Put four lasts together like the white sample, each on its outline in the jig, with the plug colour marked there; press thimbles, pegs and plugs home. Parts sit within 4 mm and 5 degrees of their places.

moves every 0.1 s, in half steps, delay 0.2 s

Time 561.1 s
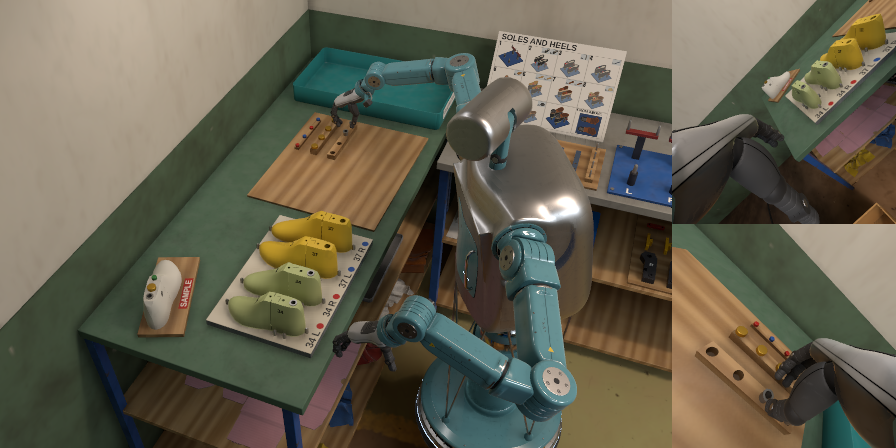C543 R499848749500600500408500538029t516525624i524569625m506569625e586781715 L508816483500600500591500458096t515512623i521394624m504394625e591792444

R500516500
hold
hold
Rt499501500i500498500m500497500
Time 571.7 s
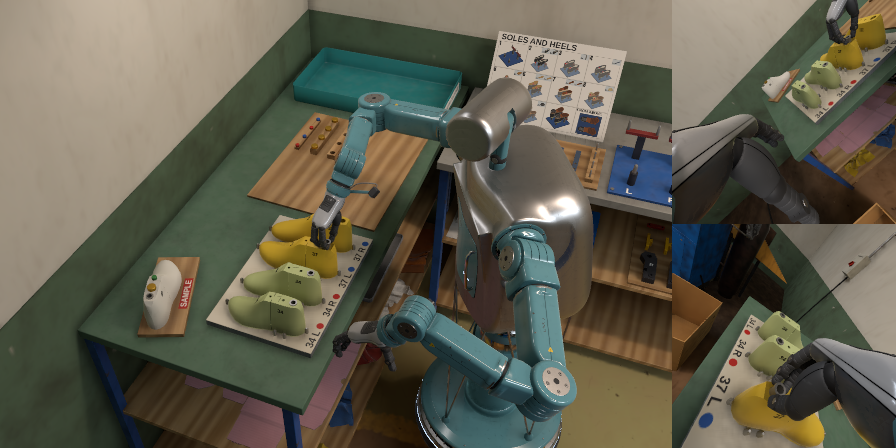C543 R485831590498600500432498427012t515531624i524559626m506558625e520789679 L508816483500600500591500458096t515512623i521394624m504394625e591792444

hold
Rt500498500
hold
R500492500
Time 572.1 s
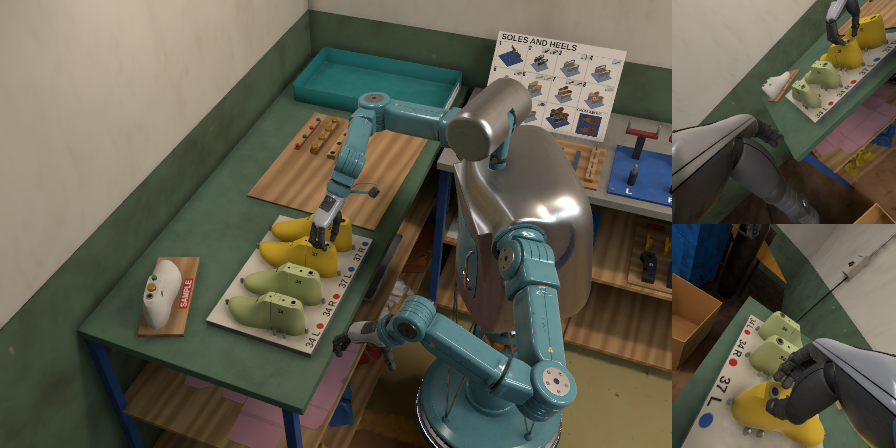C543 R485831590498600500432498427026t515525624i524566626m506566625e520789679 L508816483500600500591500458096t515512623i521394624m504394625e591792444

R500476500
R492472492500500498500
R480482480500500496500
R478494476500500496500
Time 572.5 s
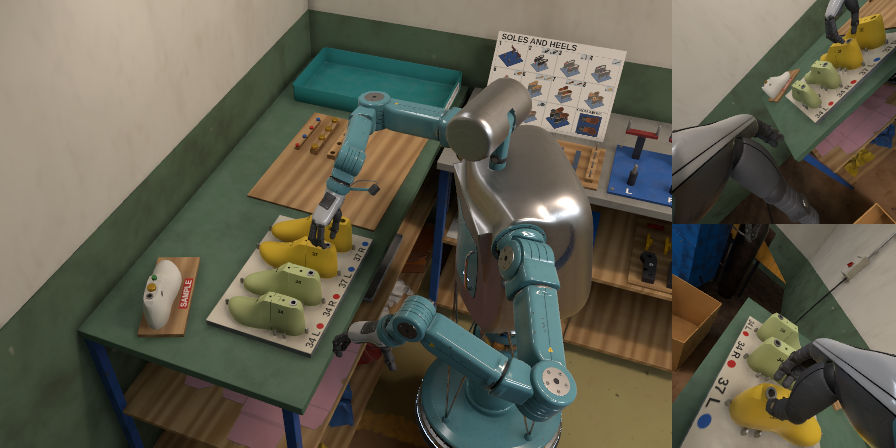C543 R485828590498600500432498427026t515526624i524567626m506567625e520788679 L508816483500600500591500458096t515512623i521394624m504394625e591792444

R486500482
R494508492
R498516500500500500500
R498520500
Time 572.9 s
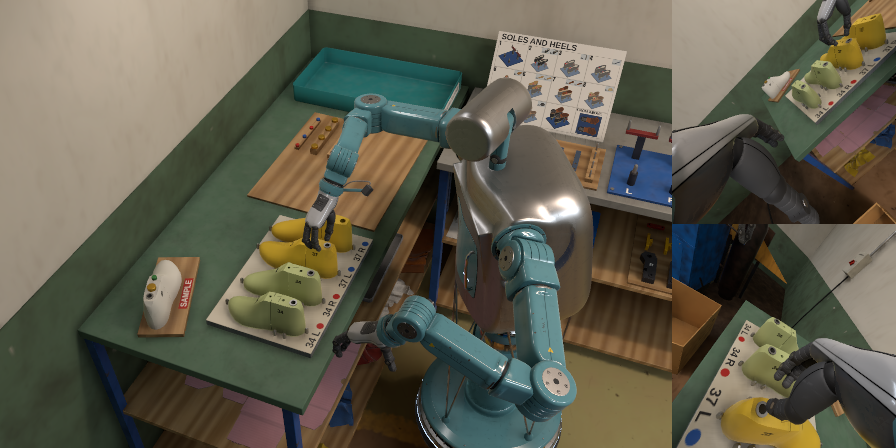C543 R482827586500600500432500427026t515526624i524567626m506567625e517787674 L508816483500600500591500458096t515512623i521394624m504394625e591792444

R500518500
R500516500e502500502
R500516500
R500516500
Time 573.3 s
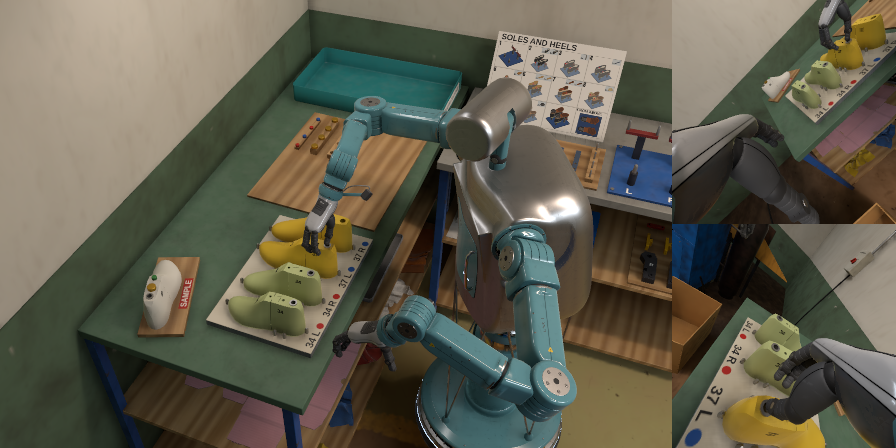C543 R481831586500600500432500427026t515526624i524567626m506567625e517789674 L508816483500600500591500458096t515512623i521394624m504394625e591792444

R500518500
R500522502
R500528502
R500530502t501500501
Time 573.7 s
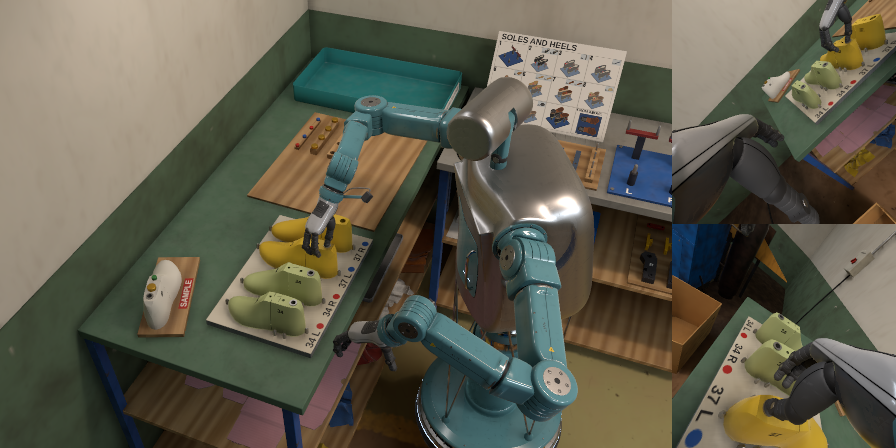C543 R481832586500600500432500427026t515526624i524567626m506567625e517789674 L508816483500600500591500458096t515512623i521394624m504394625e591792444

hold
hold
R498506504
R500482504t502498501i499501500m500502500
R498444510
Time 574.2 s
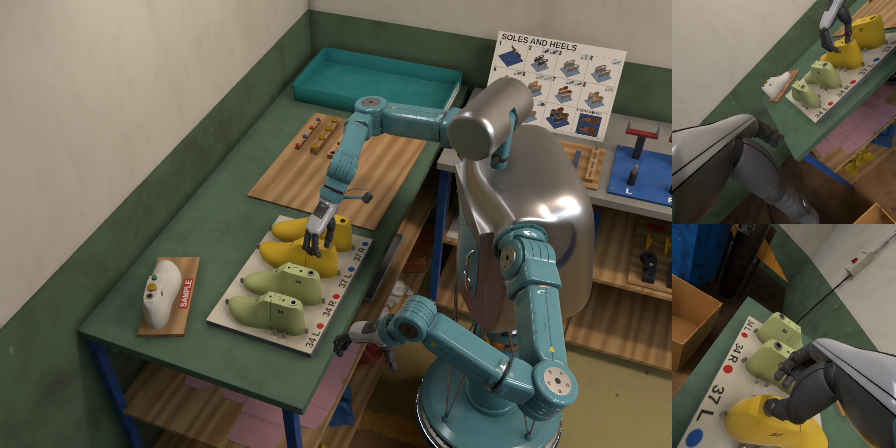C543 R481833586500600500432500427026t514526624i524567626m506567625e517789674 L508816483500600500591500458096t515512623i521394624m504394625e591792444

R502418524498502502500t500498500
R504438558500506500500i500501500
R504472590500510498500
R503492608500512500500t499500500e558490578
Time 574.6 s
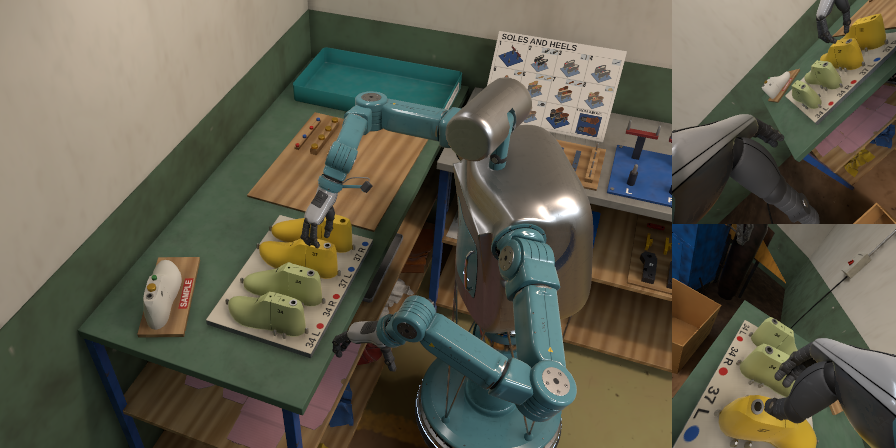C543 R481823588500600500432500427029t516525625i523568626m506569625e518785676 L508816483500600500591500458096t515512623i521394624m504394625e591792444

R505498612500514500500
R505498612500514500500
R505500612500514498500
R505502612500514498500
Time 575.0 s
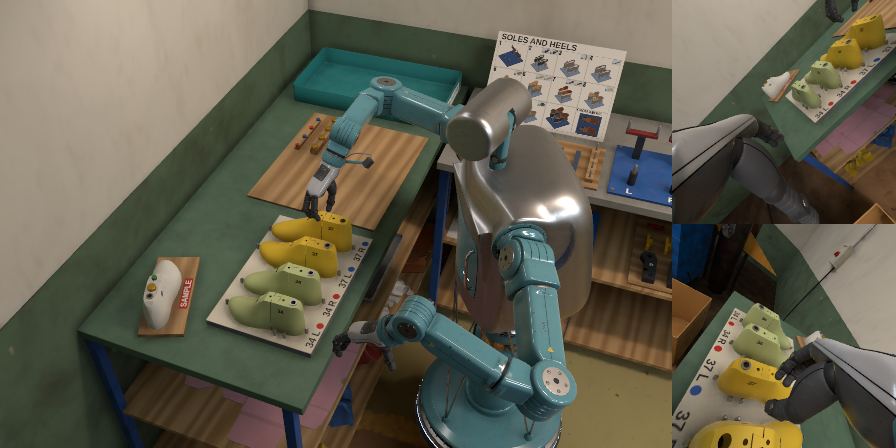C543 R482819607500600500427500432030t515524625i524569626m506569625e529783692 L508816484500600500591500458096t515512623i521394624m504394625e591792444

R505500612502514500500
R507500612502514500500
R507500612500516500500
R507500612500518500500
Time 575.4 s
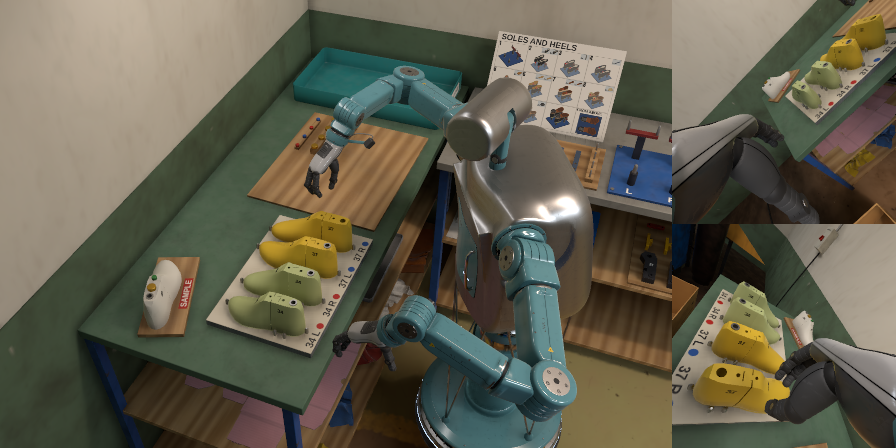C543 R483819633500600500419500441030t515524625i524569626m506569625e546783705 L508816483500600500591500458096t515512623i521394624m504394625e591792444

R509502612502518498500
R511500612502518498500
R511500612500520500500
R513500612500522500500
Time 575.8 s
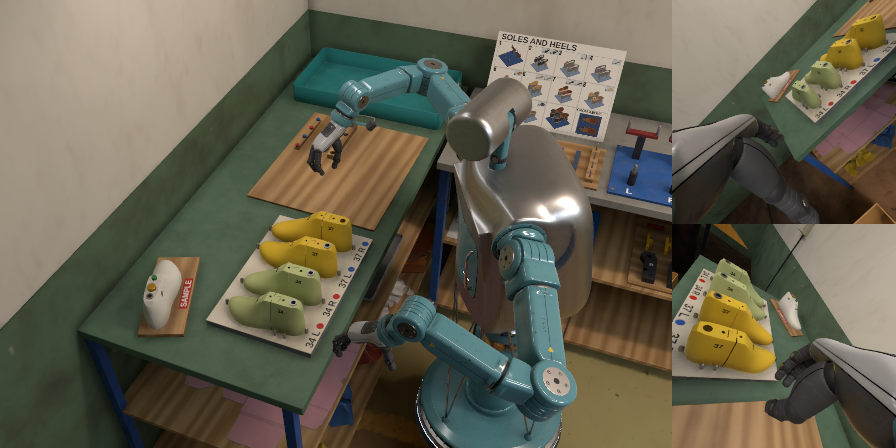C543 R485819654500600500413500450030t515524625i524569626m506569625e564781712 L508816483500600500591500458096t515512623i521394624m504394625e591792444

R515500610500524500500
R515500610502524500500e552500506
R517500612502524500500
R517500612500526500500
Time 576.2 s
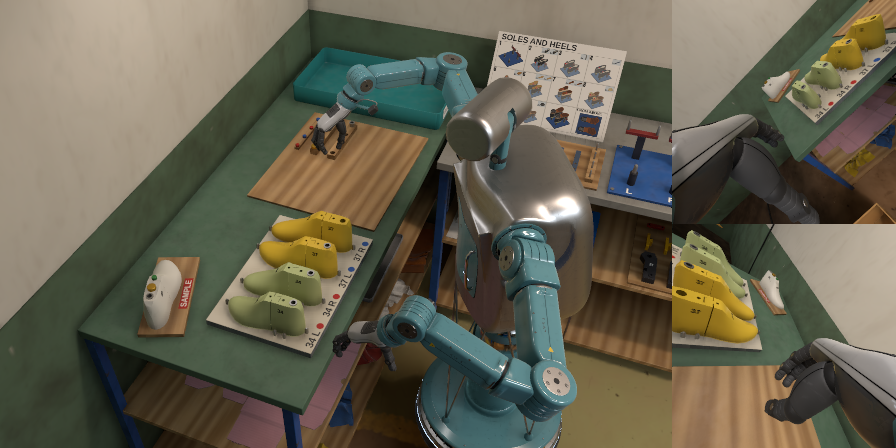C543 R488819681500600499406500466030t515524625i524569626m506569625e578779714 L508816483500600500591500458096t515512623i521394624m504394625e591792444

R519502610500528498500
R519500610502528500500
R521500610502528500500
R523500610502530500500
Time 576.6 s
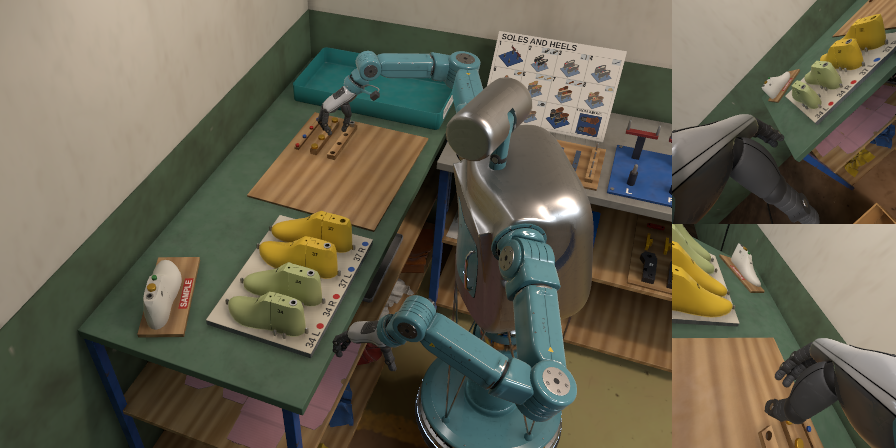C543 R492819705501600499401500485030t515524625i524569626m506569625e586779715 L508816483500600500591500458096t515512623i521394624m504394625e591792444

R523500610502530500500
R523502610502532500500
R523504608500532500500
R522516606500530500500e494508500
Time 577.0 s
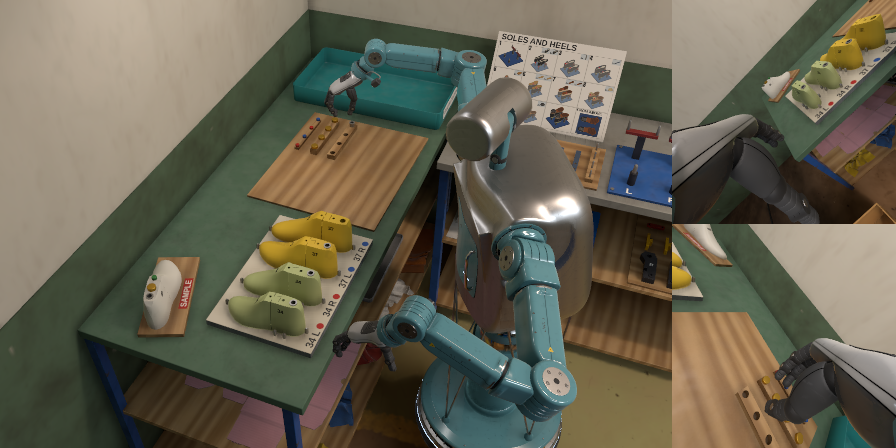C543 R496819726500600500400500503030t515524625i524569626m506569625e591778714 L508816483500600500591500458096t515512623i521394624m504394625e591792444

R522534602502528500500
R518558586502524500500
R514580568502520500500
R508588544502514500500
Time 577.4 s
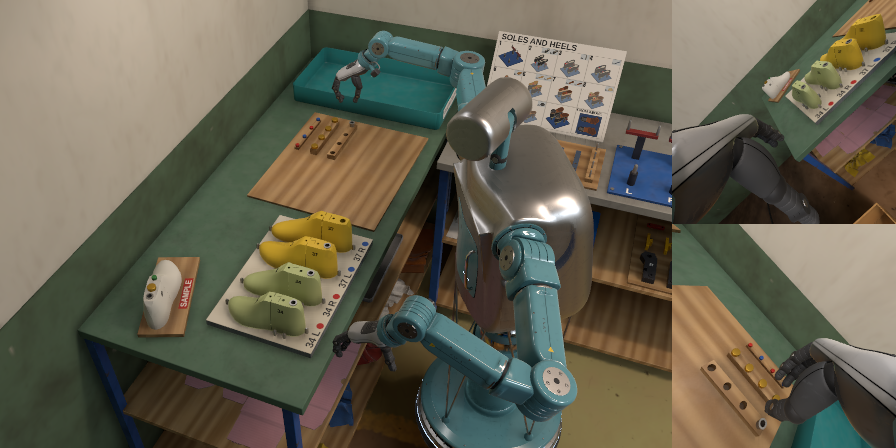C543 R502822751500600499404500528030t515524625i524569626m506569625e589779714 L508816483500600500591500458096t515512623i521394624m504394625e591792444

R504586524
R502570510502502500500
R500550502
R502526500
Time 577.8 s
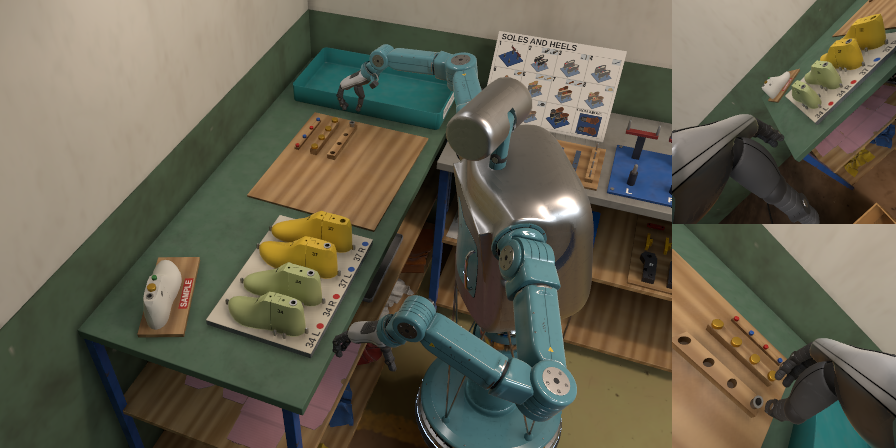C543 R504840762500600500407501538030t515524625i524569626m506569625e585780715 L508816483500600500591500458096t515512623i521394624m504394625e591792444

hold
hold
hold
hold
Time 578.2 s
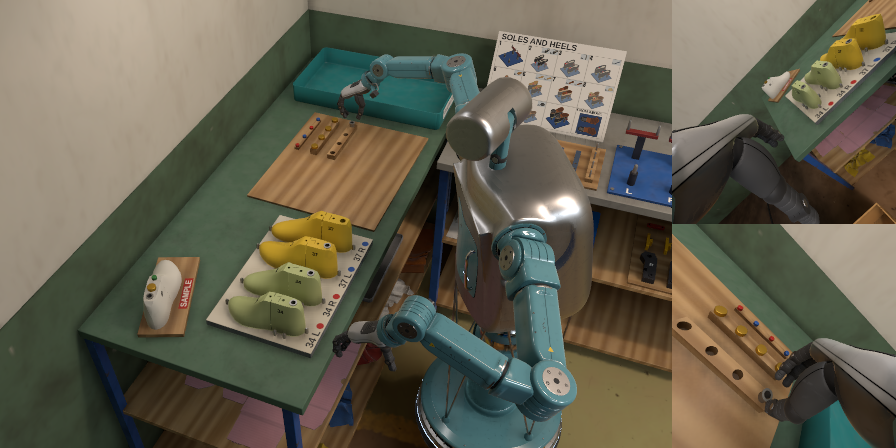C543 R504847762500600500408500538030t515524625i524569626m506569625e584781715 L508816483500600500591500458096t515512623i521394624m504394625e591792444

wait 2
R498518498
R498536498
R500538498498500500500
R500528500
R500514500
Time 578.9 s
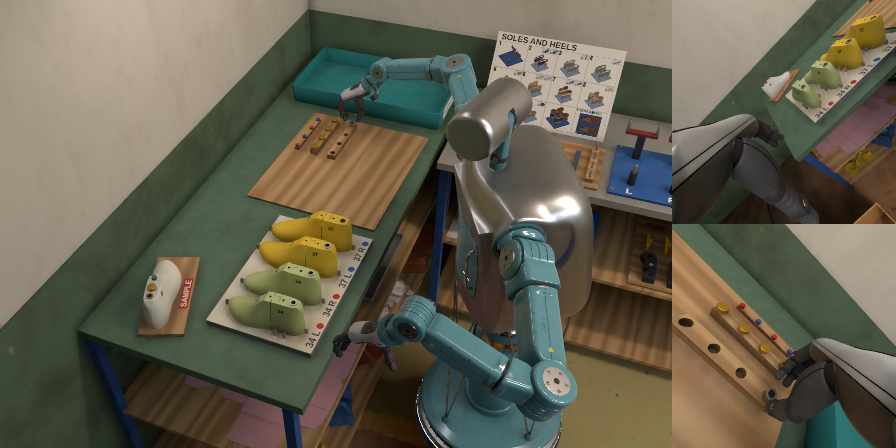C543 R504850762500600500408500538030t515524625i524569626m506569625e583782715 L508816483500600500591500458096t515512623i521394624m504394625e591792444

hold
hold
Rt500504500i500496500m500497500
Rt500507500i500494500m500495500
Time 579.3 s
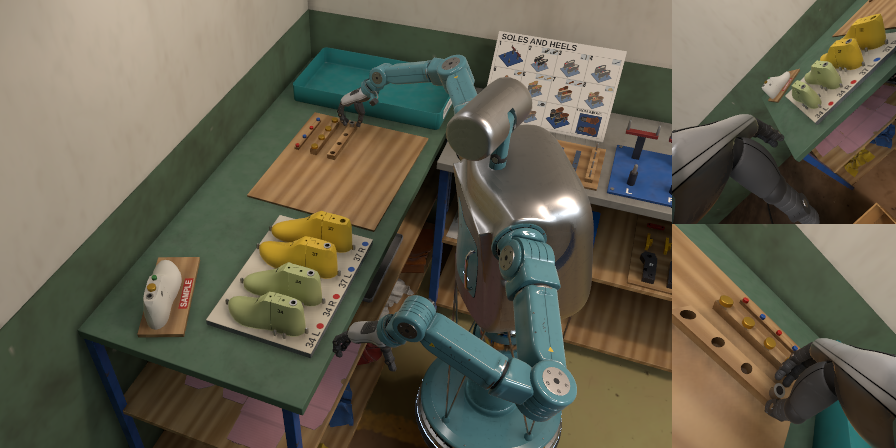C543 R504854762500600500408500538030t515524625i524569626m506569625e581782715 L508816483500600500591500458096t515512623i521394624m504394625e591792444

Ri500494500
Rt500506500i500494500m500495500
Rt500506500i500494500m500495500
Rt500506500i500494500m500495500
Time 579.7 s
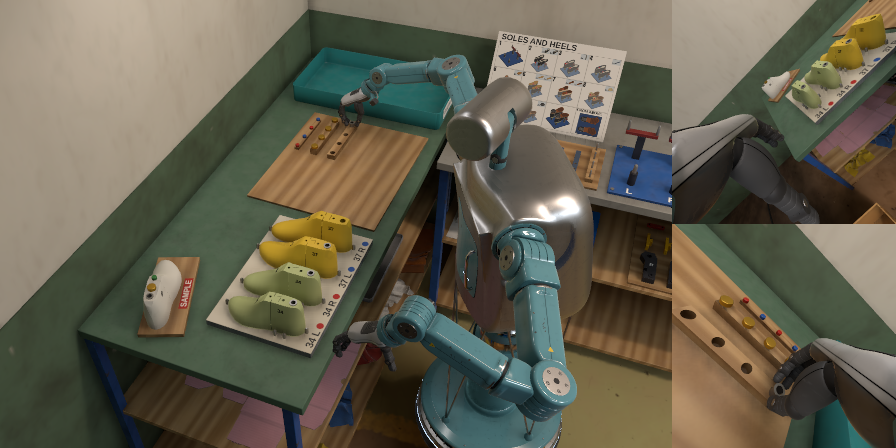C543 R504854762500600500408501538018t515530625i524563626m506564625e581782715 L508816483500600500591500458096t515512623i521394624m504394625e591792444

Rt500501500i500493500m500499500
Rt500505498i500497499m500498499
Rt501510497i499497498m500497498
Rt501513496i499498498m500495498
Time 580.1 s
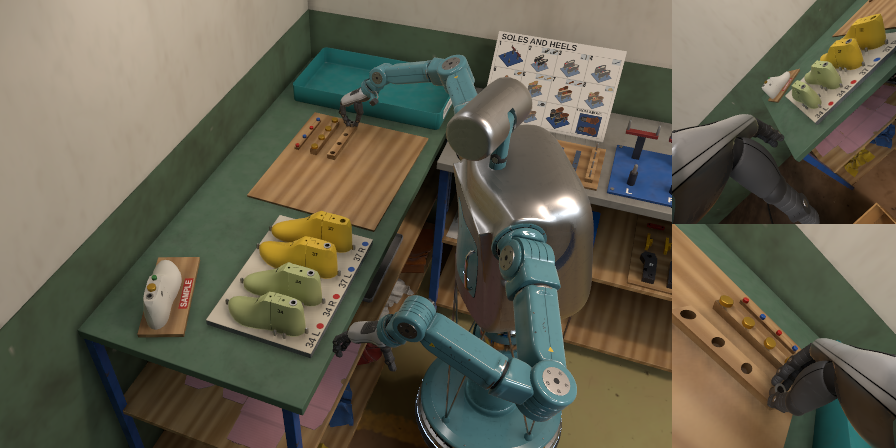C543 R504854762500600500408501538012t515533626i524558626m506561626e581782715 L508816483500600500591500458096t515512623i521394624m504394625e591792444

Ri499497499m500495498
Ri499496499m500494498
hold
hold
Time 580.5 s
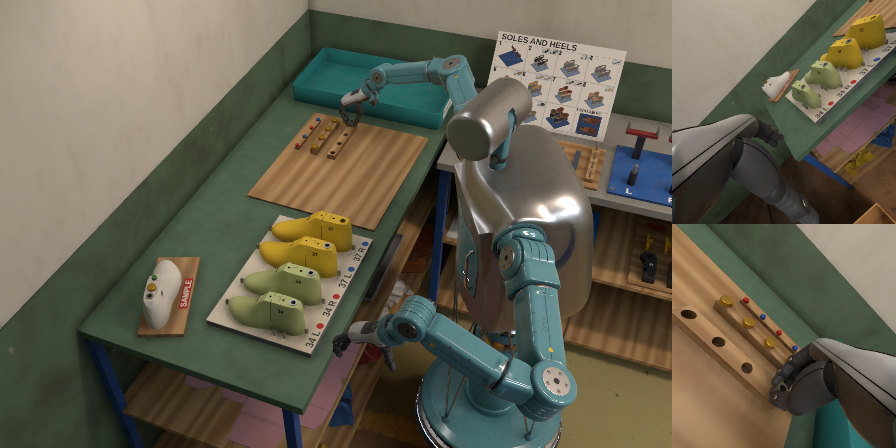C543 R504854762500600499408501538008t516536624i524557625m506561625e581782715 L508816483500600500591500458096t515512623i521394624m504394625e591792444

R500480502
R500456500
R500426500
R500408500
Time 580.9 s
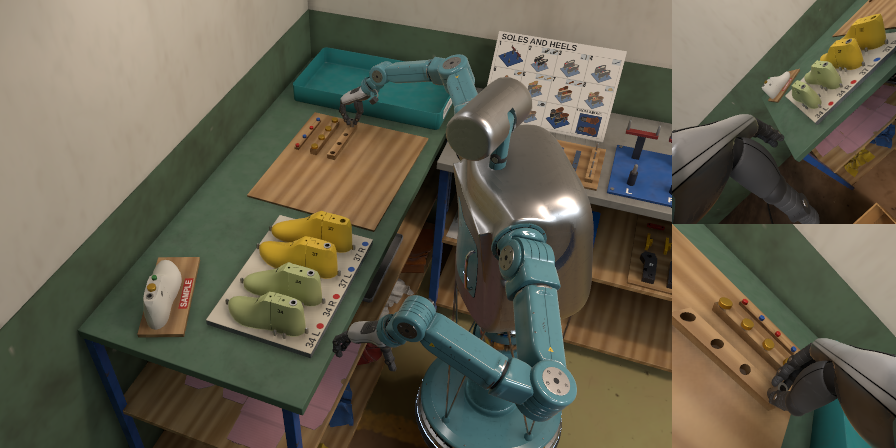C543 R504851762500600499408501538007t516536624i524557625m506560625e582782715 L508816483500600500591500458096t515512623i521394624m504394625e591792444

R498398494
R498398482500496500500e520496498
R494410458500490500500
R488428434500484500500
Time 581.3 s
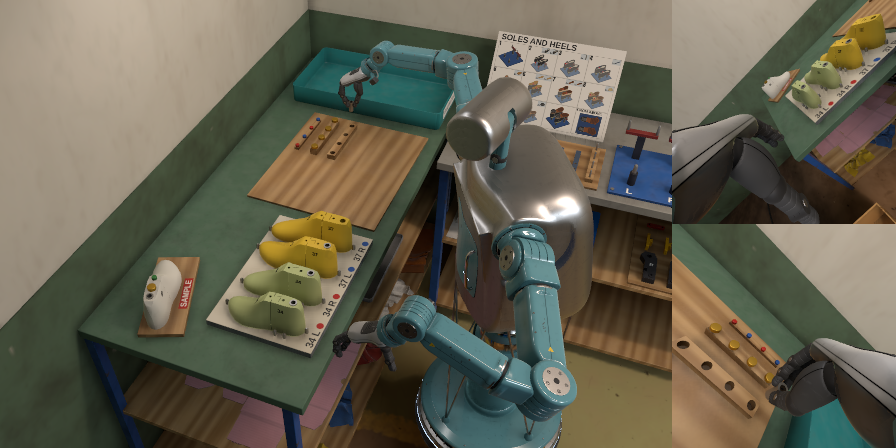C543 R504832761500600500407500538007t516536624i524557625m506560625e586779715 L508816483500600500591500458096t515512623i521394624m504394625e591792444

R484456412500478500500
R484480398500476500500
R485496392498474500500
R485500392498474500500
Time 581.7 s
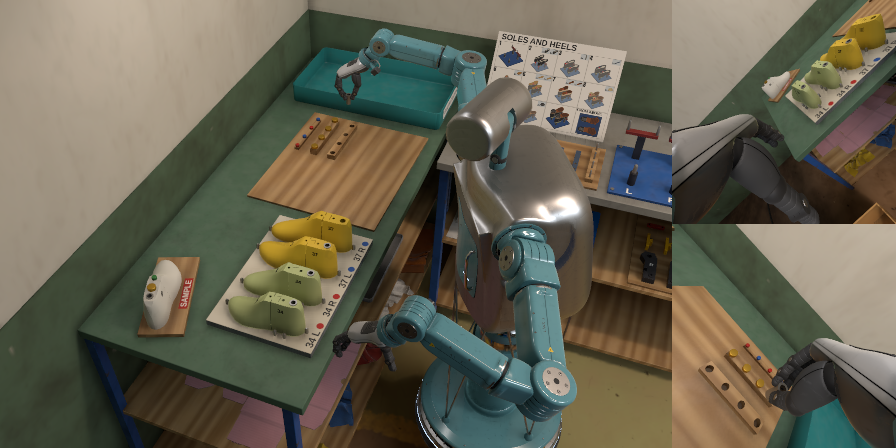C543 R502818746500600501403500526007t516536624i524557625m506560625e590778714 L508816483500600500591500458096t515512623i521394624m504394625e591792444

R485502392498474500500
R487500392498474500500e500504500
R486500394498474500500e492510502
R488500394498474500500
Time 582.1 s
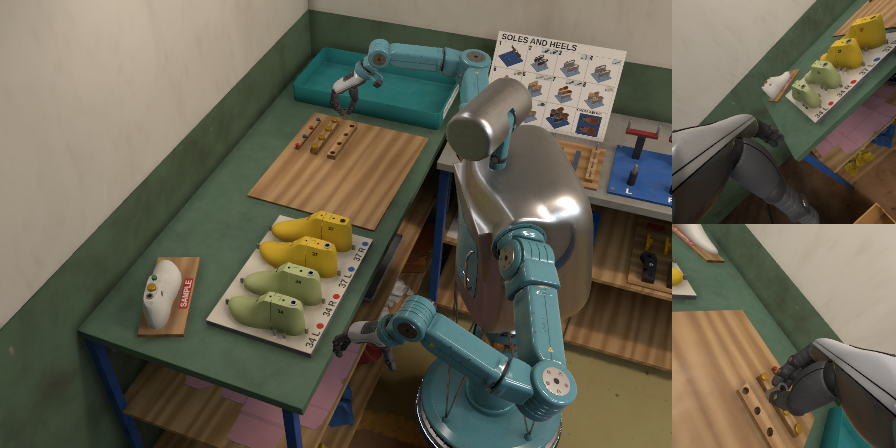C543 R499818726500600501400500510007t516536624i524557625m506560625e593777714 L508816483500600500591500458096t515512623i521394624m504394625e591792444

R491500392498474500500
R491502392498474500500
R491500392500474500500
R495500392500474500500
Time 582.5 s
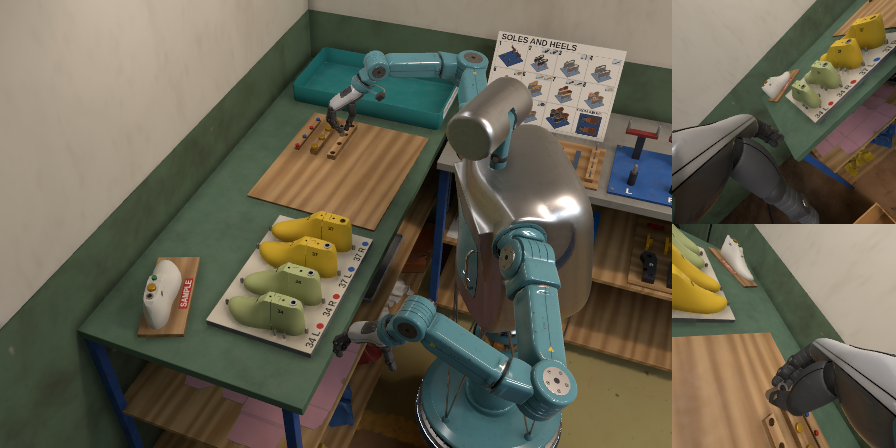C543 R496818700500600500401500488007t516536624i524557625m506560625e591778714 L508816483500600500591500458096t515512623i521394624m504394625e591792444

R497500392498474500500
R497500392498474500500
R497500392498474500500
R499500392500474500500
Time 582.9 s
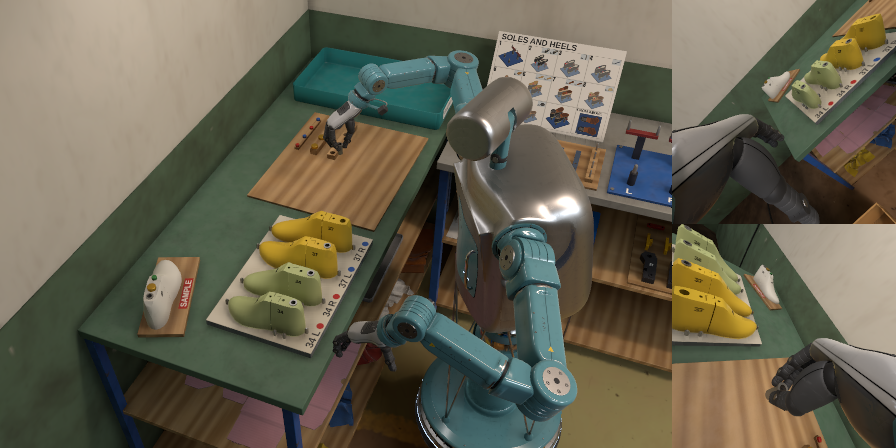C543 R495818677500600500405500470007t516536624i524557625m506560625e584778715 L508816483500600500591500458096t515512623i521394624m504394625e591792444

R501500392500474500500
R503500392498474500500
R505500392498474498500
R505500392500474500500t500509497m500493497
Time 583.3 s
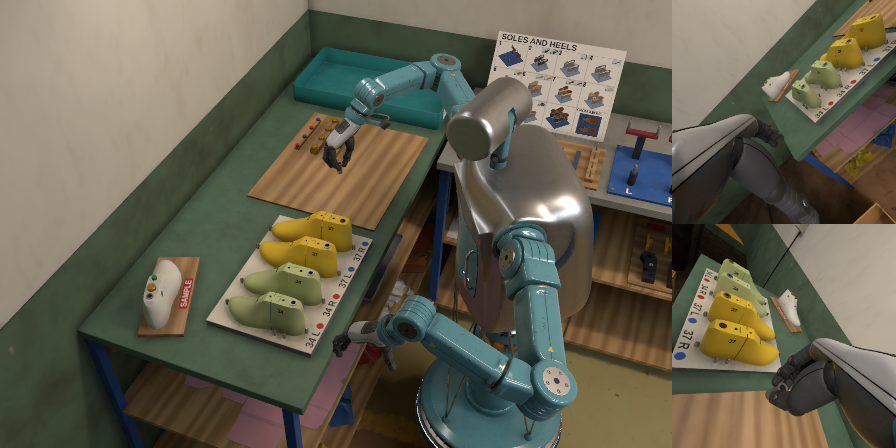C543 R495818657500600500411500454007t516536624i524557625m506560625e571780714 L508816483500600500591500458096t515512623i521394624m504394625e591792444

R505500392500474500500e414508470
R504500394498474500500e416502464
R504500400498476500500
R504504412500480500500
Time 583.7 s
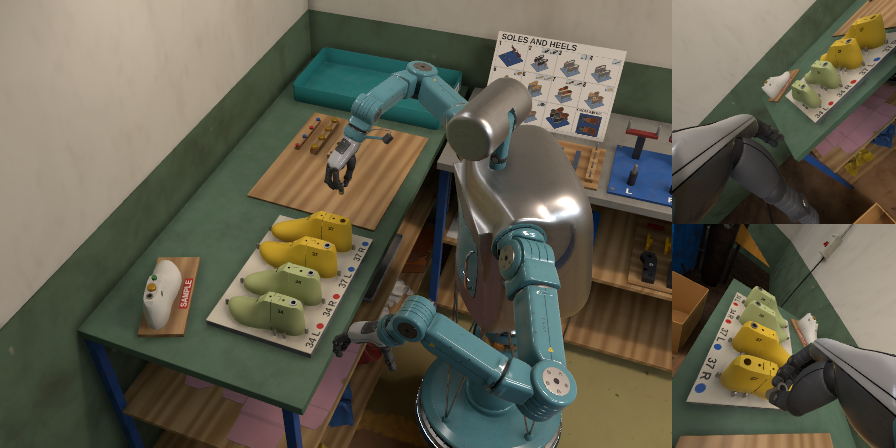C543 R496818631500600500423500436007t516536624i524557625m507560625e554782708 L508816483500600500591500458096t515512623i521394624m504394625e591792444

R504514444500486500500
R502520474
R500514492
hold
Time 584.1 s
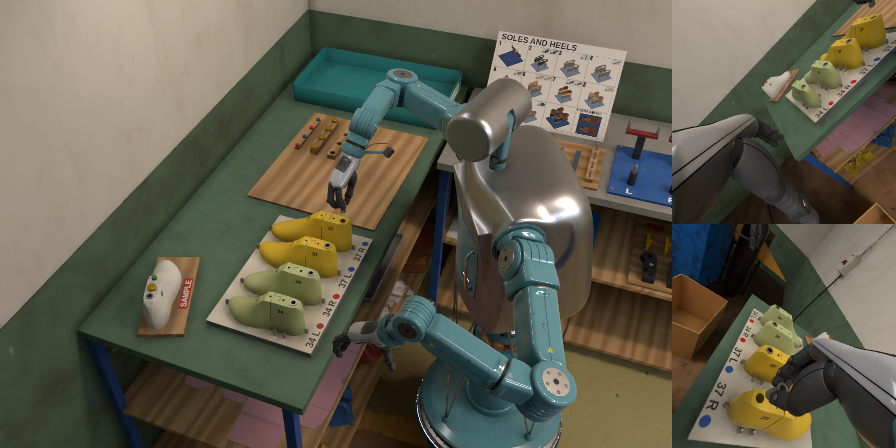C543 R496820615500600500432500427007t516536624i524557625m507560625e539783700 L508816483500600500591500458096t515512623i521394624m504394625e591792444

hold
hold
hold
hold
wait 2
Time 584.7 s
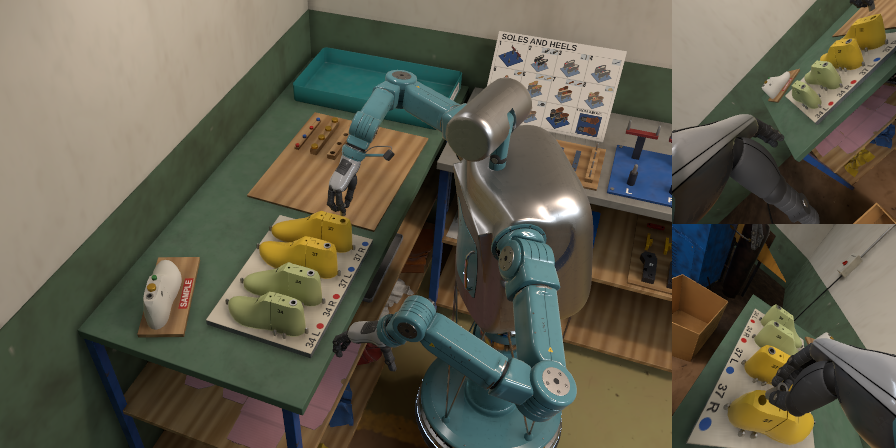C543 R496821615500600500432500427007t516536624i524557625m507560625e539784700 L508816483500600500591500458096t515512623i521394624m504394625e591792444

hold
R500510500502498504500
R500520500504498506500
R502522500504500506500
R502522500
R502520502502500502500
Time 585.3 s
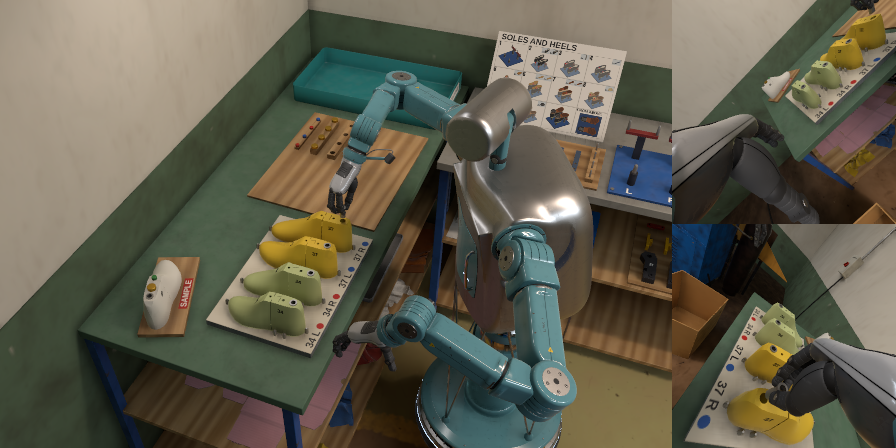C543 R496824615497600502433499426007t515536624i524557625m507560625e539785700 L508816483500600500591500458096t515512623i521394624m504394625e591792444

R500518502502502502500
R500512500500510500500
R500508498500520500500
R500504498500524500500
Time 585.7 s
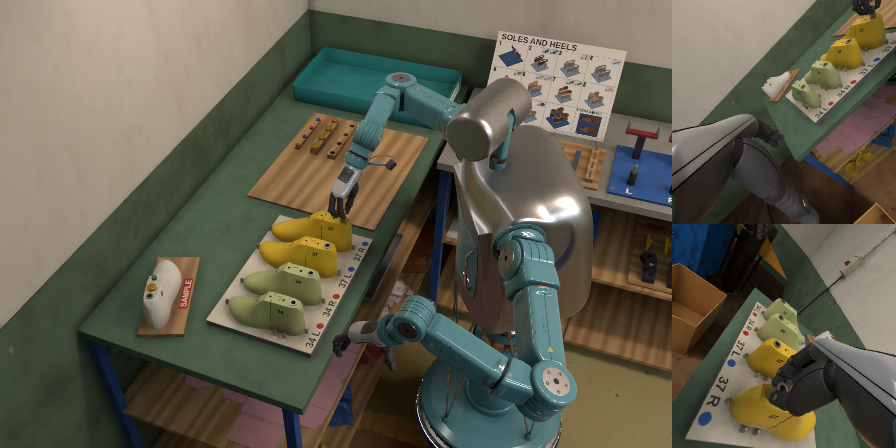C543 R496828615496600503431499427007t515536624i524557625m507560625e539786700 L508816483500600500591500458096t515512623i521394624m504394625e591792444

R500504500500526500500
R500504500500526500500
R500502500500524500500
R500502500500514500500
